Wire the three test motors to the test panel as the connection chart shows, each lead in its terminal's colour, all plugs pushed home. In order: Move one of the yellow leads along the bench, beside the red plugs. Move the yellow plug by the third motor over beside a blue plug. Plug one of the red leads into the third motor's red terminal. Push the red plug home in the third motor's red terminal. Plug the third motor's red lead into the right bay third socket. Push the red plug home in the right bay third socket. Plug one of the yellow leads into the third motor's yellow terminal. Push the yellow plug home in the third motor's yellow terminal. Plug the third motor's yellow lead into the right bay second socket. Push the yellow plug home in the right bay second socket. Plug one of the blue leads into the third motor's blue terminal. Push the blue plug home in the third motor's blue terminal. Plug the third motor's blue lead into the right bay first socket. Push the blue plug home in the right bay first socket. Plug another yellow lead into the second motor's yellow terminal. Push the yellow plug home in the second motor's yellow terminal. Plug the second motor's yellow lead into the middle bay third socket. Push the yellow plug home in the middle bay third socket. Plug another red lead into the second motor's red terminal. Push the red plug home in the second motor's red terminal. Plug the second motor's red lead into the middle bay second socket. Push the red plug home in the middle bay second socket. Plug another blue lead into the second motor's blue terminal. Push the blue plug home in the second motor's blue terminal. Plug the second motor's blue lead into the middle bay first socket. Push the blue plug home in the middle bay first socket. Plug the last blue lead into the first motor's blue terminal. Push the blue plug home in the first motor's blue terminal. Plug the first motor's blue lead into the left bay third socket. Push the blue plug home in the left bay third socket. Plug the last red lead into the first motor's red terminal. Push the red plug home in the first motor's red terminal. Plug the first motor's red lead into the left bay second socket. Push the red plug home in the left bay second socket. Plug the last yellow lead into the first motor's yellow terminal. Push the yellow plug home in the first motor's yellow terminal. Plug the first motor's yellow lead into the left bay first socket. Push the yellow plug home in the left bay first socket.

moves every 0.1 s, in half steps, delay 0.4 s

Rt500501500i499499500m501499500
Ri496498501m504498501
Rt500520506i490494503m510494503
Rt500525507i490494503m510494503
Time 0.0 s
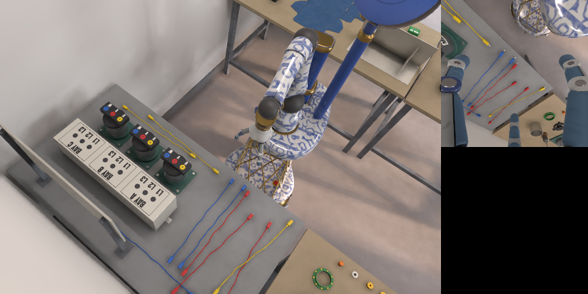C561 R566791414500600500592500460142t500418647i571541647m429541647e602719487

Rt500525506i491495502m509495502
Rt500529502i493496501m507496501
Rt500532497i494497500m506497500
Rt500532495i494497500m506497500
Rt500531490i495497499m505497499
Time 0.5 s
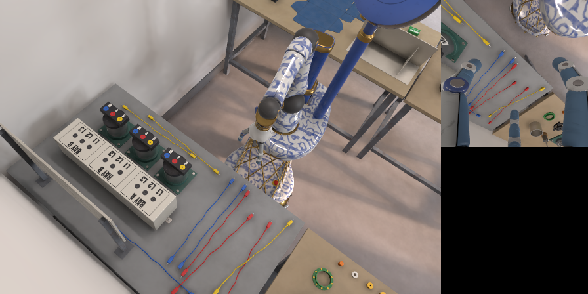C561 R566791414500600500592500460120t500438653i562535649m438535649e602719487

Rt500529486i495497499m505497499
Rt500527484i495497499m505497499
Rt500524481i494497499m506497499
Rt500521480i494497499m506497499
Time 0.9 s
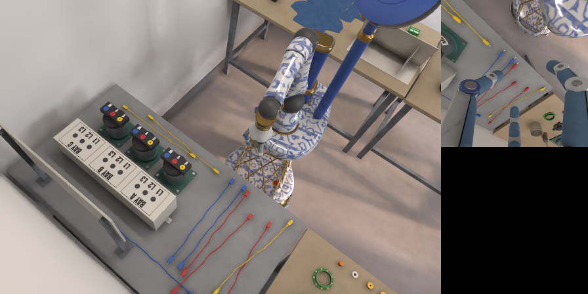C561 R566791414500600500592500460079t500480649i553531650m447531650e602719487

Rt500515486i495497499m505497499
Rt500503501i496497498m504497498
Rt500509487
Rt500509487
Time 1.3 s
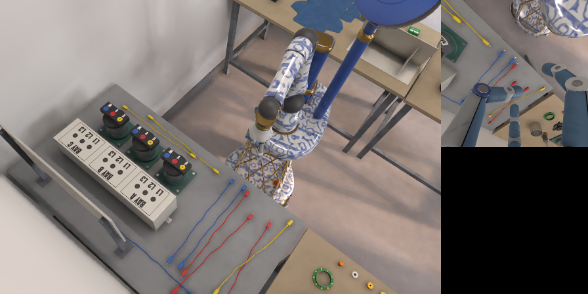C561 R566791414500600500592500460064t500512627i547527648m453527648e602719487

Rt500507490
Rt500502494
Rt500500496
hold
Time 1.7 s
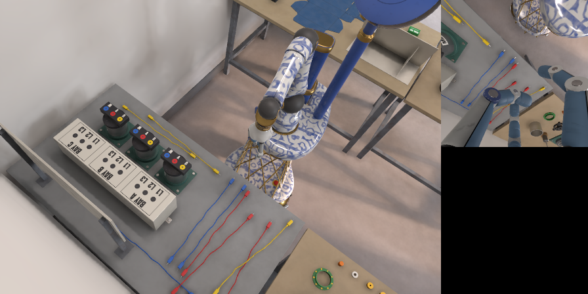C561 R566791414500600500592500460064t500522618i542524647m458524647e602719487

Rt500501495
Rt500501495
Rt500501495
Rt500500495
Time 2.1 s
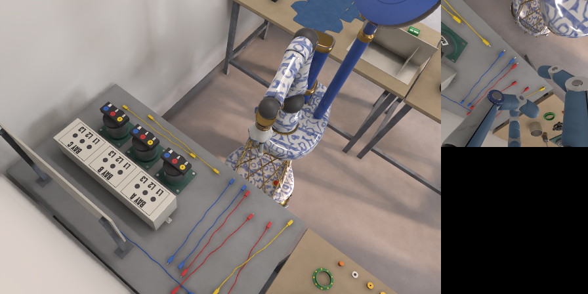C561 R566791414500600500592500460067t500527608i542524646m458524646e602719487

Rt500500497
Rt500500499i498499500m502499500
Rt500500501i490494501m510494501
hold
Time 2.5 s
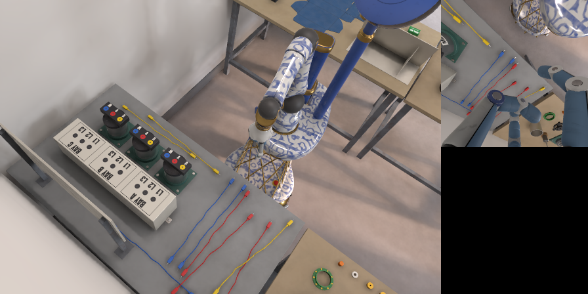C561 R566791414500600500592500460068t500528601i542524646m458524646e602719487

Rt500500502i490495501m510495501
Ri490494501m510494501
Ri489494500m511494500
Ri489494499m511494499
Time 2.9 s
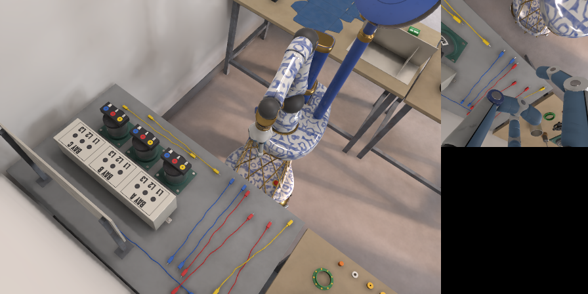C561 R566791414500600500592500460057t500528601i536520647m464520647e602719487

hold
hold
hold
R485494487499504496500i499499500m501499500
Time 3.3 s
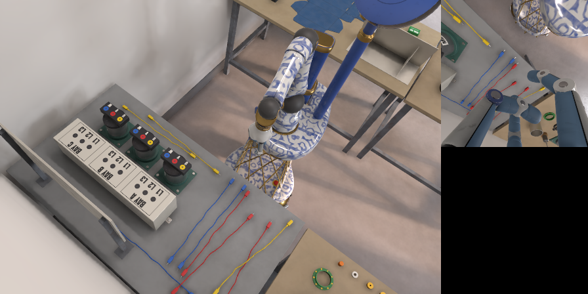C561 R566791414500600500592500460040t500528602i524514648m476514648e602719487

R470486474496508493500
R454480459495512489500
R444474453493514487500
R442470450491516488500
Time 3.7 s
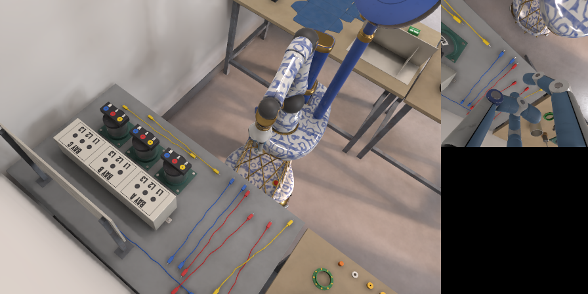C561 R565790414501600500591499459034t500528602i520512647m480512647e602718485

R446470453492518490500
R459472464494516491500
R472478476494512493500
R485486487
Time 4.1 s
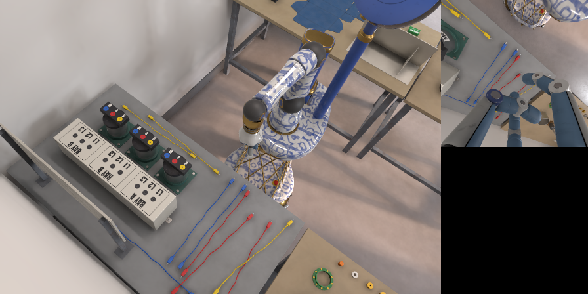C561 R556786405509599496587490452033t500528602i520511647m480511647e606719470

hold
hold
R500500502500502500500
hold
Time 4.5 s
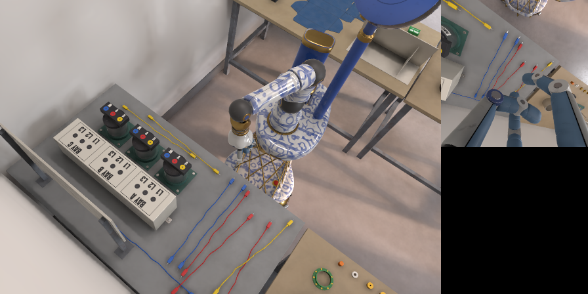C561 R548781398514599491581483444033t500528602i520511647m480511647e605723453

R500500500
hold
B505500500
B513499500
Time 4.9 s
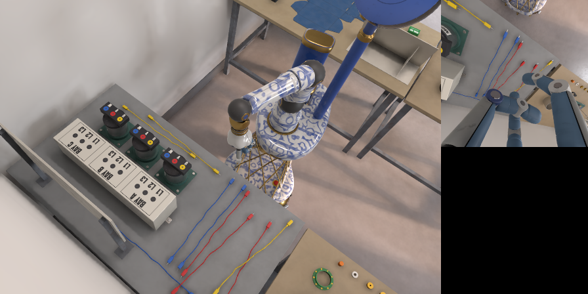C561 R548780398514598490581483444033t500528602i520511647m480511647e605723452

B522498500
B530498500
B536498500
B540497499
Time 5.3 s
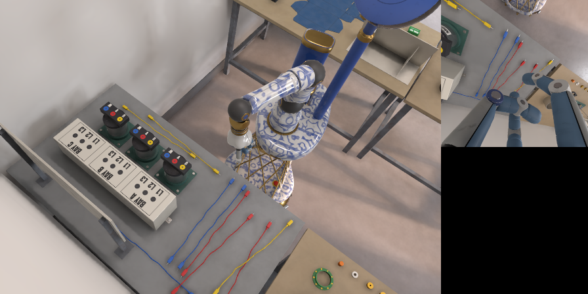C561 R547780396514598490581483444033t500528602i520511647m480511647e603723450

B542497499
B541497500
B537498500
B530498500
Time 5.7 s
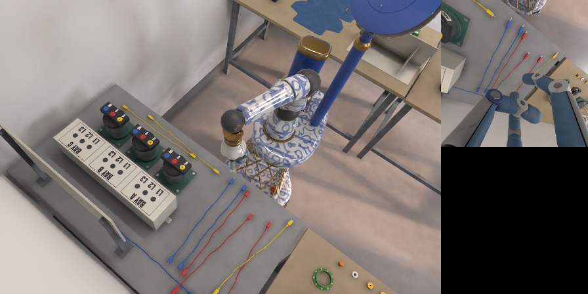C561 R540780383514599490581483443033t500528602i520511647m480511647e597723437

B523499500
B514499500
hold
hold
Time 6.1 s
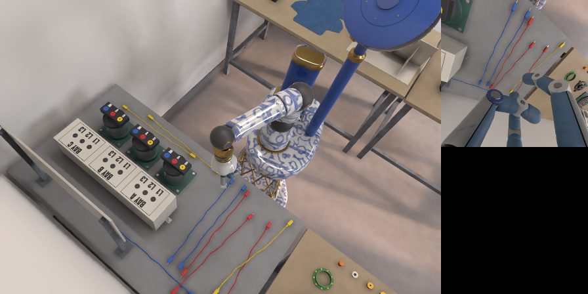C561 R533781369514598490581483443033t500528602i520511647m480511647e590723423

hold
hold
hold
hold
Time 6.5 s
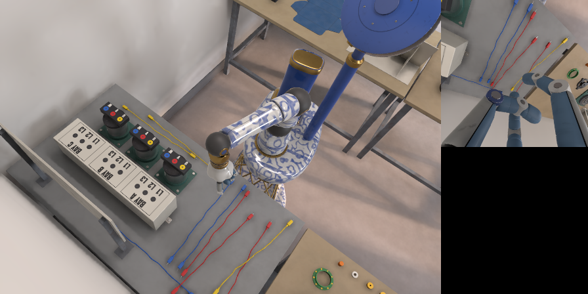C561 R531780367514598490581483443033t500528602i520511647m480511647e588723420

hold
hold
R500502510497510497500
R502504520495518495500
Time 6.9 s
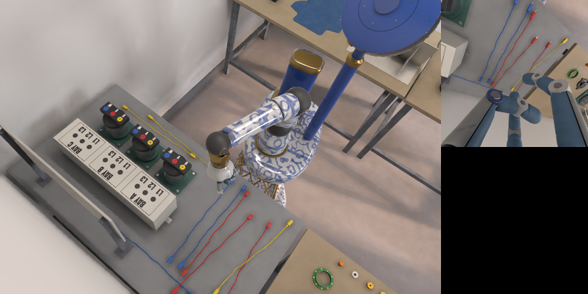C561 R531780366514598490581483443033t500528602i520511647m480511647e588723420

R505504532492528492500
R506504536492534490500
R504506538492536490500
R504508538490536492500
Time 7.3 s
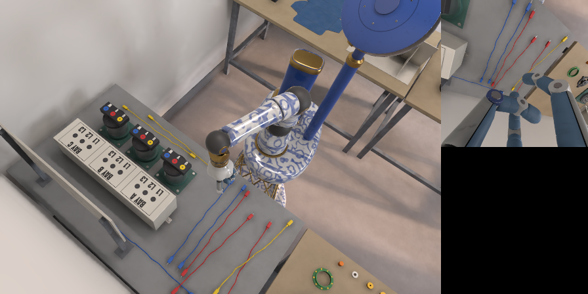C561 R531781368516598488576480439033t500528602i520511647m480511647e588722423

R505508540490536492500
R505508540490536494500
R506510536491536496500
R506512536493538497500
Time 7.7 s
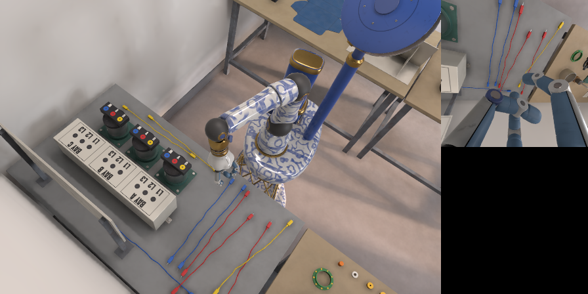C561 R532782375518596478560472425033t500528602i520511647m480511647e588720433

R505516534496538499500
R505518532498538498500
R505520530500538500500
R505522530502540502500
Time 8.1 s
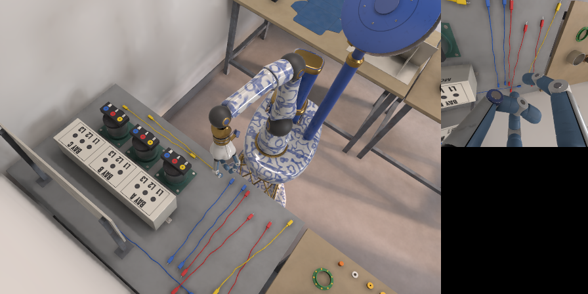C561 R534784382514593467536464414033t500528602i520511647m480511647e586719454

R506526525504538501500
R505528523506538499500
R503530524508538498500
R503530522510538500500
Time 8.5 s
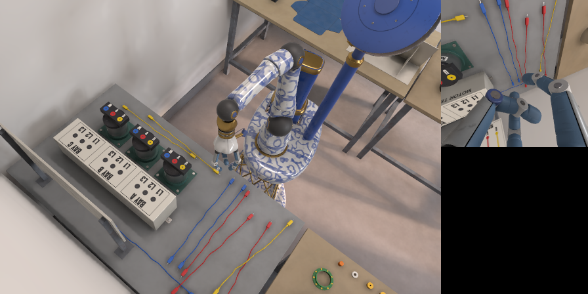C561 R534788389504593463511463408033t500528602i520511647m480511647e587721469

R504532520512538497500
R504532520512536497500
R502532520511536495500
R502534520511536495500
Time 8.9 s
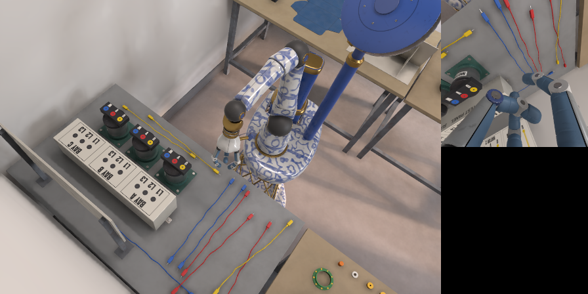C561 R535795395494595468481468407033t500528602i520511647m480511647e593722473

R502534518511538493500
R502532520511538493500
R500532520511536493500
R500532520509536494500
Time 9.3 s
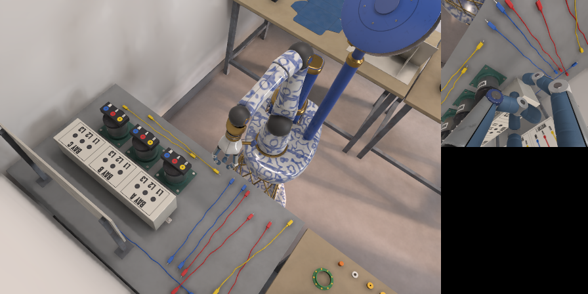C561 R535803399489597479455476414033t500528602i520511647m480511647e596721470

R502532518508538492500
R502534520508538492500
R500534520508536490500
R498532519508536490500
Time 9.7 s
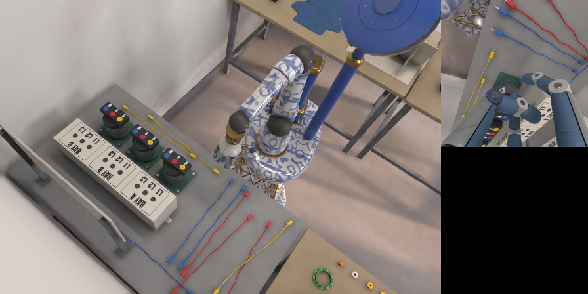C561 R536810404490599489433485428033t500528602i520511647m480511647e596719465

R498532519506536488500
R498532519506536488500
R496530519505536487500
R494530518505536487500
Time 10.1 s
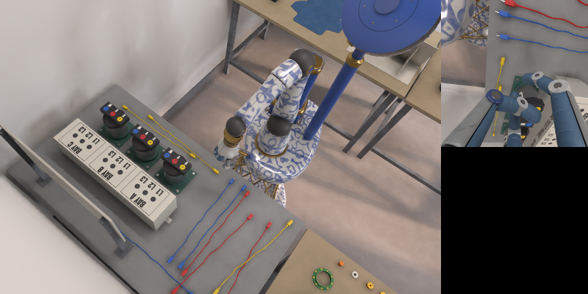C561 R536816408494600496417493445033t500528602i520511647m480511647e595719460

R490530519505536485500
R490528519505536485500
R487528517502534483500
R487528517500534484500
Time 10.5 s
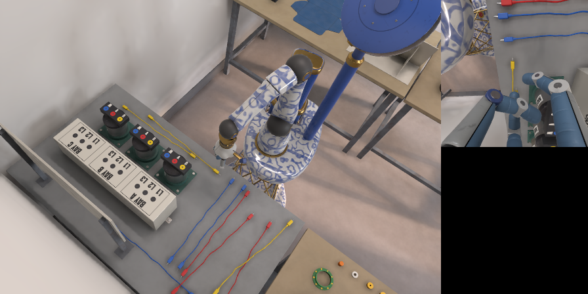C561 R536823412503600500405503470033t500528602i520511647m480511647e591718452

R484528518500534482500
R484526518500534482500
R481526517498534482500
R481526515496534480500
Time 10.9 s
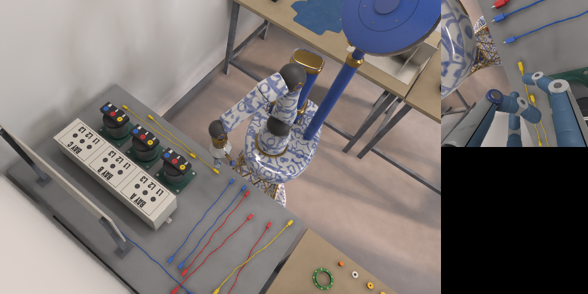C561 R533829415515599501401515495033t500528602i520511647m480511647e585719443

R479526515494534481500
R479526517494532481500
R479526517492532481500
R479526517492532481500
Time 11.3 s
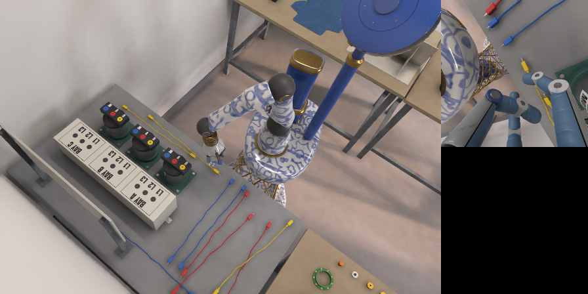C561 R530835419528596494406529519033t500528602i520511647m480511647e575722433

R481526517490532482500
R483530514490532484500
R490546508491528486500
R497558503492524490500
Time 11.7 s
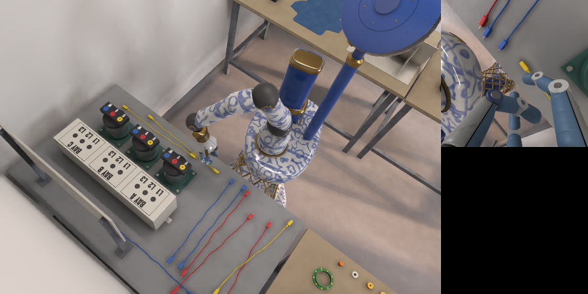C561 R526840422539590481419543539033t500528602i520511647m480511647e562727427

R505560497494514493500e455538490
R511550493e470530486
R507530494
hold
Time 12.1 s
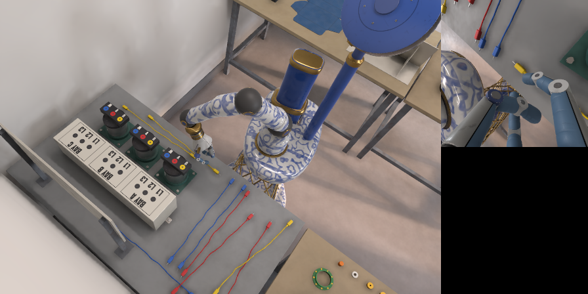C561 R523850423544583465436556552033t500528602i520511647m480511647e546737426

hold
hold
R511512493
R520524489500500502500
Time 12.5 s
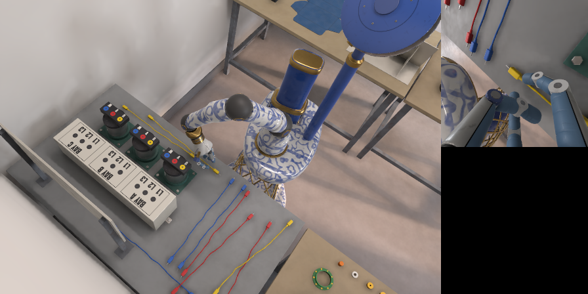C561 R524857422544582463438558553033t500528602i520511647m480511647e541742424

R520528487
R516526488
R512524491
R509522494
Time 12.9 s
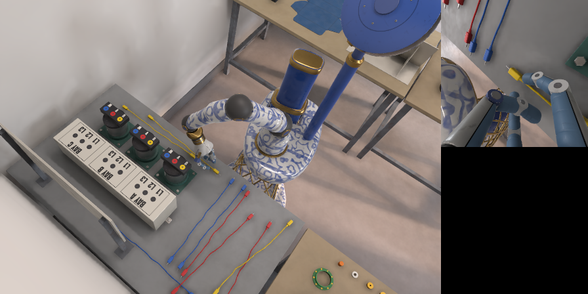C561 R526859422544582463437558553033t500528602i520511647m480511647e541742424

R505514497
hold
Ri500502500m500502500
Ri500503500
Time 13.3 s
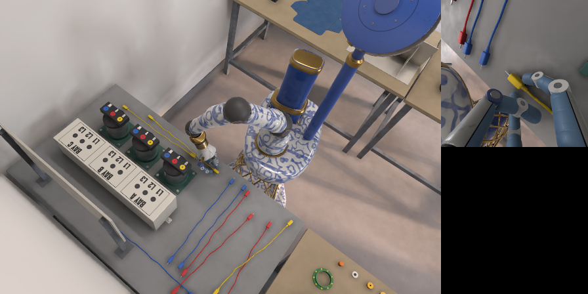C561 R529864419544582463437557553033t500528602i520511647m480511647e540744422

Ri492498501m508498501
Ri489495498m511495498
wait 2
Ri495499498m505499498
hold
